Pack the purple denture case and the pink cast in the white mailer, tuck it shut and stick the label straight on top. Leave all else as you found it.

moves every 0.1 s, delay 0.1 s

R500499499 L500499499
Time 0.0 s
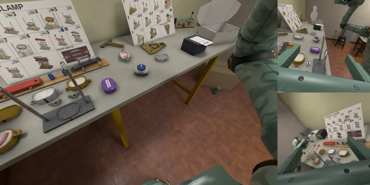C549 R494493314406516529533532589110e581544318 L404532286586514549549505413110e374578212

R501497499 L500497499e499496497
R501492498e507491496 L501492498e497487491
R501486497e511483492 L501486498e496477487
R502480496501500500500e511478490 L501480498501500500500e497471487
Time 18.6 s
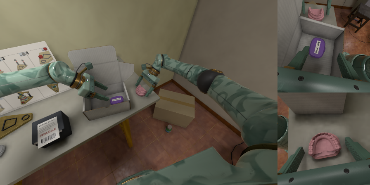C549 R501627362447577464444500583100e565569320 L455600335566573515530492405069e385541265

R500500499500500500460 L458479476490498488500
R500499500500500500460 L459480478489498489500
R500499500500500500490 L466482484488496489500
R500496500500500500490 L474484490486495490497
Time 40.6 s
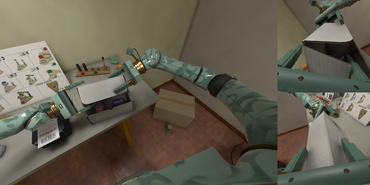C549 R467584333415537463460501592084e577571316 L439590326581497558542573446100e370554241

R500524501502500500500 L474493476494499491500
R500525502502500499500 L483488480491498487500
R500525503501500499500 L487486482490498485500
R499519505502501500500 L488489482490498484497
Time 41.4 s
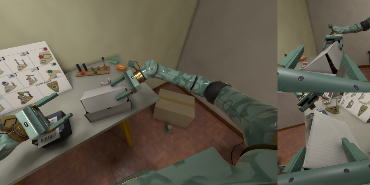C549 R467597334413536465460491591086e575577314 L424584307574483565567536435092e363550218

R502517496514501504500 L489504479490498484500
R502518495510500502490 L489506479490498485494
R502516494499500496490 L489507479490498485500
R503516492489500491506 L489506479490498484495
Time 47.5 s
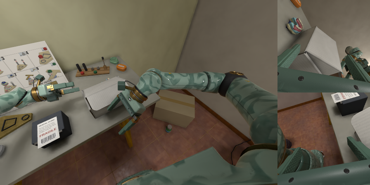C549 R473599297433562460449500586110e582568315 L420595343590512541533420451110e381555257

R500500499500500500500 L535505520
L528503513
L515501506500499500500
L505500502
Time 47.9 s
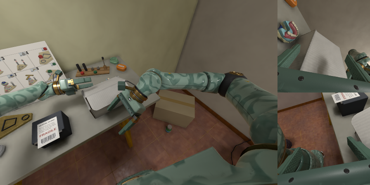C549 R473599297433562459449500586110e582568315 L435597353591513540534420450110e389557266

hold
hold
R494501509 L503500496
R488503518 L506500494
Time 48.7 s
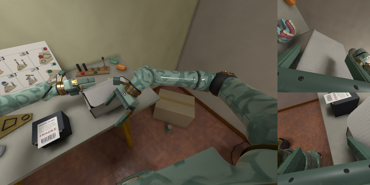C549 R466602307433562459448500586110e576569317 L438597352590513541534420450110e389556266

R486505521
R487504519
R492502511
R497500504
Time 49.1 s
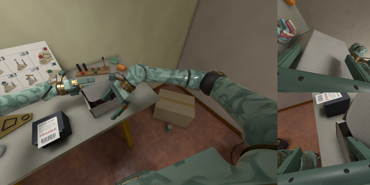C549 R461604315433561459448501586110e569570319 L438597352590513541534421450110e389556266

hold
hold
L503501497505500504500
R500501500 L504503495511500507500
R500502500 L504503494513501508500
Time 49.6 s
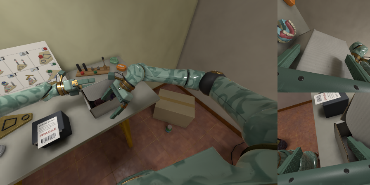C549 R460604315433562459449500586110e568569319 L439598352590514542536423447110e388556265

L504504493512501509500e494493496
R501500499 L504505494512500509500e494493496
L503505495512500508500
R501499499 L502504496507501505500
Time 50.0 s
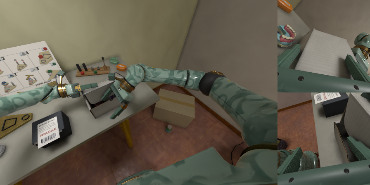C549 R461605315433562459449501586109e568570319 L440599350588517545545439434110e385554263

hold
hold
hold
R505491494501500501460 L501502498502500502500
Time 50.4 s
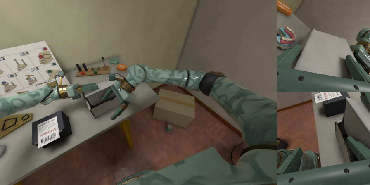C549 R461605315433562459449501586109e568570319 L441600349587517545547445431110e384554262

R509483489501501500460 L501503498504500503500
R510479499502506496460 L501503497506500504500
R510479514504510492460 L501503497507500505500
R508479524505512490460 L501504497508500506500e498497499
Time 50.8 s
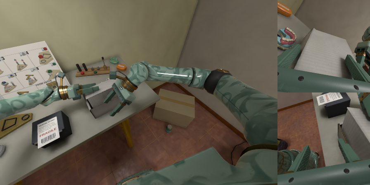C549 R464599313432564463452500588065e572566319 L441601348587518546549450428110e384555261

R505481529504512491484 L502504498509501506500e500496501
R497489535503508494500 L502504498509501506500
R488499541502504497500 L501503498507500506500
R485510537 L497498501501500502500
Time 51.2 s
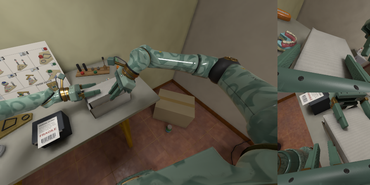C549 R465592326436574478467500594020e571557323 L442602348585519548552464422110e383554261

R488519530500500500500 L491492503495500497500
R494527516 L477487493491500494500
R499531504 L465484481489500492500
R500526498 L459483474488499491500
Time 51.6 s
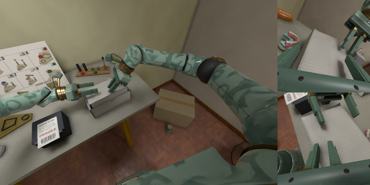C549 R461599339437574478467501595021e563559323 L437600347586520547551459424110e381551259

R500519498 L460485473487499490495
R500510499 L467487470488496489500
R501502501 L476489467490492488489
R503488510 L484492466492490488500
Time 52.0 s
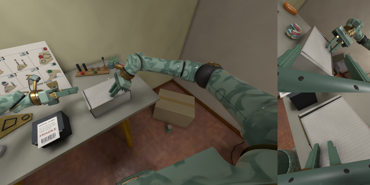C549 R461606339436574478468500595020e562563322 L420594335587515547546439435105e373546248

R505471522 L490494467493489488493
R507465534 L493494467494488488500
R508470542 L493495466494487488494
R508474545 L493496466495488488500
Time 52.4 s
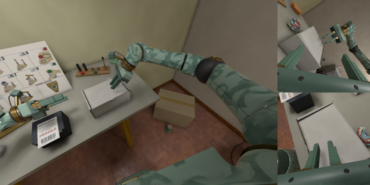C549 R463597348437574478468500595020e561557324 L415591320579506561543424451092e365545229

R508477543 L493496467495488489494
R505486526 L492496468494488489500
R502494509 L492496467494488488493
L493496466494488488500
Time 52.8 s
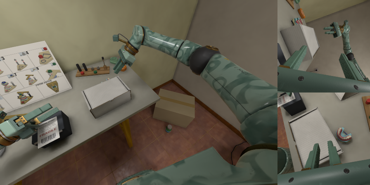C549 R466588364437574478467501595020e553549325 L411589306567500575537414466080e363546209

L493497466494488488494
L492497467494488489500
L492497466494487489493
L492497466495487488500
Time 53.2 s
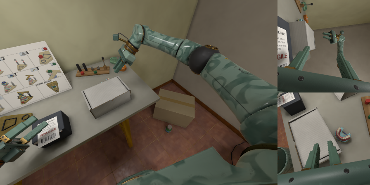C549 R466588364437574478468500595020e553549326 L407588291551497586526405481067e365544190

L492498466495488488493
L492502467494488488500
L492508469494488489490e510488481
L494523476495490491500e498495504
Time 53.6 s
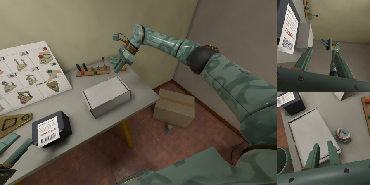C549 R466588364437574478468500595020e553549326 L404588276532497595511401493053e371540174

L496537485496492493493e488508526
L498546496498496496500e482523542
R500500500 L501546504e485531545
L502529505500499499500e494523528
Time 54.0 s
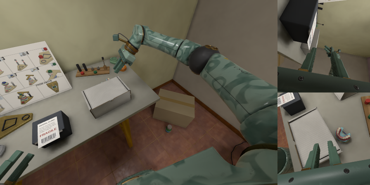C549 R466588365437574478468500595020e553549326 L401603269521500598501400500036e367543183

L501509502
hold
hold
L503501513
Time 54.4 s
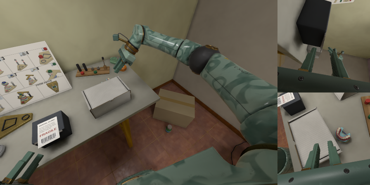C549 R466588364437574478468500595020e553549326 L402610270520500598500400500036e365548190

L506501526500501500494
L507500529
L506500524
L503500513
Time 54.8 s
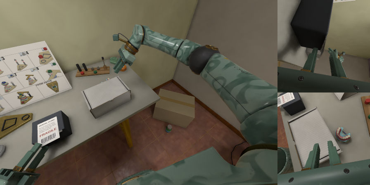C549 R466588364437574478468500595020e553549326 L404611279521500598500400500030e365552195

hold
hold
L501499499500500501470
hold
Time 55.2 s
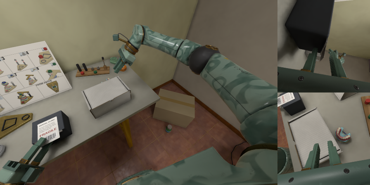C549 R466588364437574478468500595020e553549326 L405611283521500598500400500030e365553197

L500500500500500500500
hold
hold
hold
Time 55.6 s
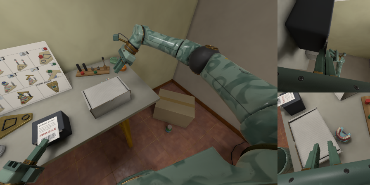C549 R466588364437574478468500595020e553549326 L405611283521500598500400500000e365553197

L500497500
L501481500
L504465502
L514465511
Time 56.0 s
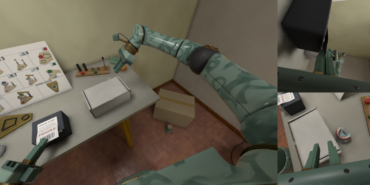C549 R466588364437574478468500595020e553549325 L405607283521500598500400500000e365551195

L525473523
L532485533500500500500
L535495537
L535499538500499500500e501526550
